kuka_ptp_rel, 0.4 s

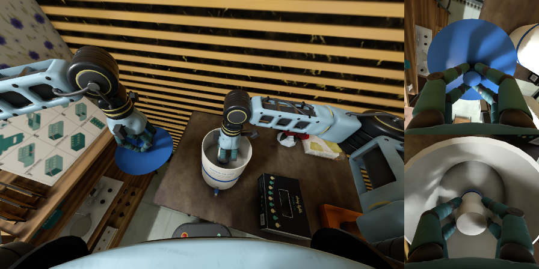R joints 80 39 -84 119 83 -94 -99, 383 -95 195, 0 0 -100, -100 2 0, 31, tips 19 -23 131, 19 24 131, -19 24 131, -19 -23 131. L joints 110 58 -93 128 -74 94 -19, 358 175 301, 0 0 -100, 0 -100 0, 7, tips 19 13 130, 19 -11 130, -19 -7 129, -19 7 129. Torso joints 743. Base. Camera 128 -1 642, 61 -2 -79, -3 -100 0

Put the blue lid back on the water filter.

R: PTP_REL {A1 -0.32, A2 -0.15, A3 0.31, A4 0.24, A5 -0.51, A6 -0.23, A7 8.74}
R: GRIP(15.0)
R: SET_thumb({thumb_x -0.5, thumb_y 1.2, thumb_z -0.2})
R: SET_index({index_x 0.0, index_y -2.9, index_z -1.2})
R: SET_middle({middle_x 0.0, middle_y -2.9, middle_z -0.9})
R: SET_ring({ring_x 0.0, ring_y 2.8, ring_z -1.2})
L: PTP_REL {A1 0.00, A2 0.05, A3 -0.01, A4 0.02, A5 -0.01, A6 -0.01, A7 -0.03}
L: GRIP(0.0)
L: SET_middle({middle_x 0.0, middle_y 0.0, middle_z 0.7})
